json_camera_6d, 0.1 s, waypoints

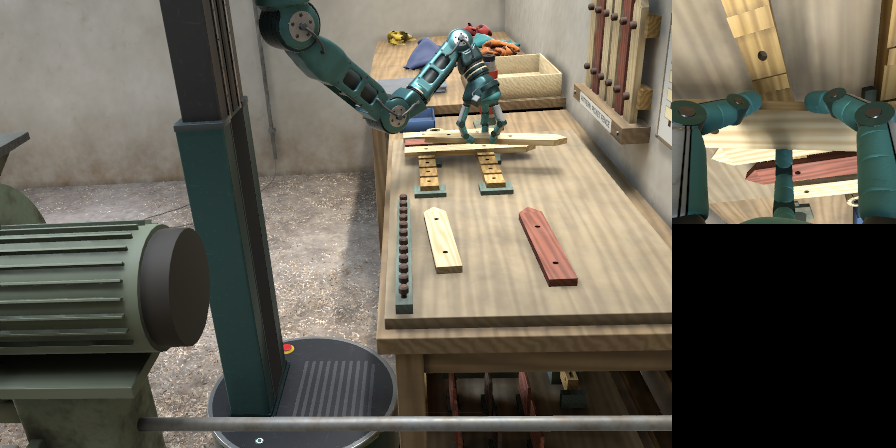R 382 -228 1676, 11 90 42, -65 -26 72, 55, tips 0 -32 151, 26 15 152, -40 23 153. Base. Camera 1401, -9 -91 -42
{"arm": {"position": [0.382, -0.228, 1.676], "rotation": [-0.755, 0.354, -0.552, -0.646, -0.257, 0.719], "gripper": 0.055, "thumb": [0.000, -0.032, 0.151], "index": [0.026, 0.015, 0.152], "middle": [-0.040, 0.023, 0.153]}, "base": [0.000, 0.000, 0.000]}

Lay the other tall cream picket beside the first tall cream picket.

{"arm": {"position": [0.344, -0.211, 1.694], "rotation": [-0.611, 0.394, -0.686, -0.784, -0.185, 0.592], "gripper": 0.041, "thumb": [0.000, -0.027, 0.150], "index": [0.019, 0.011, 0.149], "middle": [-0.026, 0.015, 0.150]}, "base": [0.000, 0.000, 0.000]}
